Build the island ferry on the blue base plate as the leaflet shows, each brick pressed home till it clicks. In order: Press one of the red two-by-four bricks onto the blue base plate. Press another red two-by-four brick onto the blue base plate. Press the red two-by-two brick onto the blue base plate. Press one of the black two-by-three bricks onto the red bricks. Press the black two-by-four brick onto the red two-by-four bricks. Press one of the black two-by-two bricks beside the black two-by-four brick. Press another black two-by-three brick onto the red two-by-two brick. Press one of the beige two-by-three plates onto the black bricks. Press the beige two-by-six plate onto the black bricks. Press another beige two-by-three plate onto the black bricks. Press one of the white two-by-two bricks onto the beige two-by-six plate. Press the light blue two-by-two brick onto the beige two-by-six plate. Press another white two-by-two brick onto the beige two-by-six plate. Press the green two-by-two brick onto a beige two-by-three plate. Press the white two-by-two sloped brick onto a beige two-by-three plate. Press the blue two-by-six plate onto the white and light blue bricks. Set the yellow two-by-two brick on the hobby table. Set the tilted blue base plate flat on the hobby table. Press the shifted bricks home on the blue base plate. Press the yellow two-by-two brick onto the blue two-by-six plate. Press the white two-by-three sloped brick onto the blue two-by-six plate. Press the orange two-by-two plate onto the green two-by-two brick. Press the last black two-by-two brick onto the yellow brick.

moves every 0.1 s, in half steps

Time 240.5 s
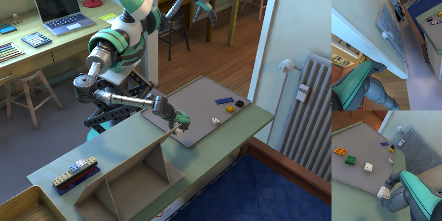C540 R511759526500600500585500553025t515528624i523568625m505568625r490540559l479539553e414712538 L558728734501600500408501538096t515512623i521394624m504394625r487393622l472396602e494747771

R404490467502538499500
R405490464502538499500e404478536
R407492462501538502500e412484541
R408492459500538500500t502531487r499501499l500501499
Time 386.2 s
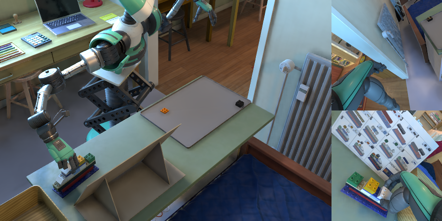C540 R407757471501600497579497438025t515525624i523565625m504565625r490543556l478542551e372723565 L558728735501600500408501538096t515512623i521394624m504394625r487393622l472396602e495748771

R494530500502502501500
R494534502
R499502496502500499500
R497496497
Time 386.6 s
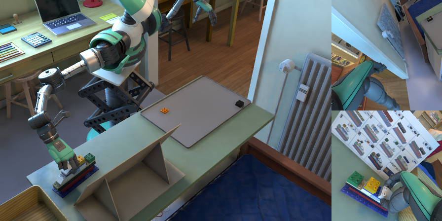C540 R407758471501600498578498438025t516525624i523565625m508565625r490543556l478542551e372723565 L558728734501600500408501538096t515512623i521394624m504394625r487393622l472396602e495748771

R499498496500500500500
Rt504543480
hold
hold
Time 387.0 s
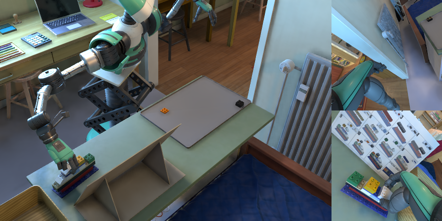C540 R407758470501600498578498438025t516525624i523565625m508565625r490543556l478542551e372723565 L558728734501600500408501538096t515512623i521394624m504394625r487393622l472396602e495748771

hold
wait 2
R499500502
R499504502
R499508502502500501500
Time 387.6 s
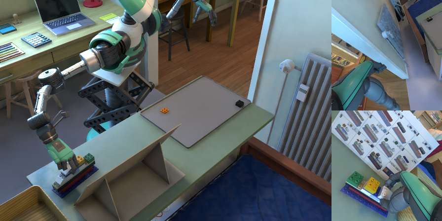C540 R407758470501600497578497438025t515525624i523565625m508565625r490543556l478542551e372723565 L558728734501600500408501538096t515512623i521394624m504394625r487393622l472396602e495748771

R499514502
R499518502
R497522503
R497526503
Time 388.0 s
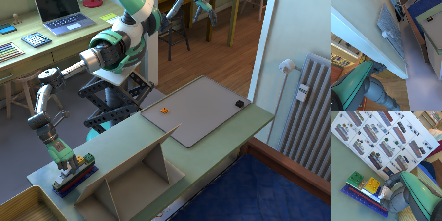C540 R407758470501600497578497438025t515526624i523565625m508565624r490543556l478542551e372723565 L558728735501600500408501538096t515512623i521394624m504394625r487393622l472396602e495748771

R497530503502500501500
R497532503
R494528502
R494524502
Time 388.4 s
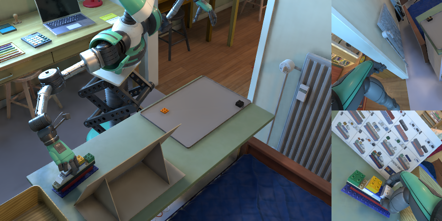C540 R407761471501600497578497438025t514526624i523565624m508565624r490543556l478542551e371724566 L558728734501600500408501538096t515512623i521394624m504394625r487393622l472396602e495748771

R494528502
R494530502
R494530502
hold
hold
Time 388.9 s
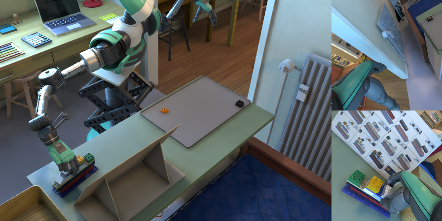C540 R407761471502600497578497437025t514526624i523565624m508565624r490543556l478542551e371724566 L558728735501600500408501538096t515512623i521394624m504394625r487393622l472396602e495748771

R494516500
R496506499
R495506497
R496506499
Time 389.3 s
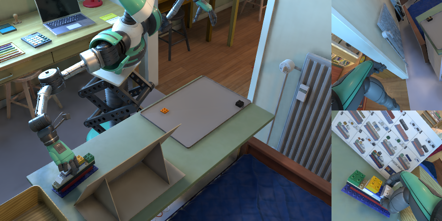C540 R407761471501600498578498438025t514526624i523565624m508565625r490543556l478542551e371724566 L558728734501600500408501538096t515512623i521394624m504394625r487393622l472396602e495748771

hold
hold
R498502501t504533487i498485495m498484493
R498498501t501512497i499495499m499494498
Rt500499500i500501500m500501500
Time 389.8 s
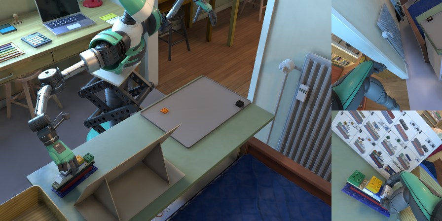C540 R406761471501600498578498438026t514524624i523566625m508566625r490543556l478542551e371723566 L558728734501600500408501538096t515512623i521394624m504394625r487393622l472396602e495748771

Rt500499500i500501500
R499498498t500499500i500502500m500502500
R499494496t500499500i500502500m500502500
R495488491t500495500i500506500m500505500r500499501l500499501
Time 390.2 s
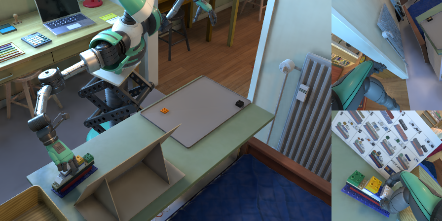C540 R406760470501600498578498438031t514522624i523569625m508569625r490543556l478542551e371723565 L558728734501600500408501538096t515512623i521394624m504394625r487393622l472396602e495748771

R491484486502500501500t501495500i500506500m499505500r500499502
R492484488t501497500i500504500r500498506l501498505
R495488491502500501500t501500500r500499504l501499503
Rt500502500r500498507l501499506
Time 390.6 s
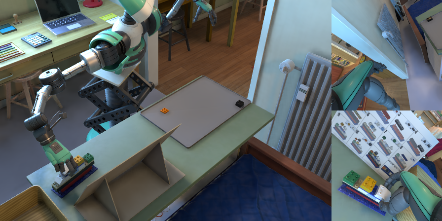C540 R405757468500600500578500438040t515519624i523573625m507573625r490541561l479540555e373721562 L558728734501600500408501538096t515512623i521394624m504394625r487393622l472396602e495748771

R499498498r500499505
Rl500499504
Rt500505500i500497500m499496500r500500502
hold
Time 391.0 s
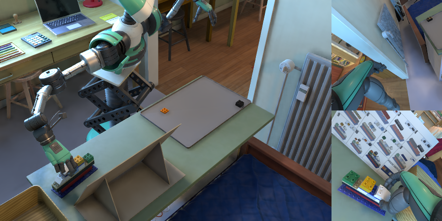C540 R404757468500600500578500438035t515522624i523572625m506571625r490540566l478539559e374721562 L558728734501600500408501538096t515512623i521394624m504394625r487393622l472396602e495748771

Rt500505500i501497500m500496500
Rt500498500i501497500m500496500
Ri500497500m500496500
Ri500497500m500501500
Ri500497500m500502500
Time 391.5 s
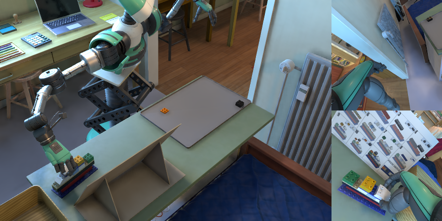C540 R404757468500600500578500438032t515521624i524568625m506567625r490540566l478539559e374721562 L558728734501600500408501538096t515512623i521394624m504394625r487393622l472396602e495748771

Ri500497500
Ri500497500
Rt501508499i499498500m500497499
Rt502525493i498491497m500489496r500501498l501501498
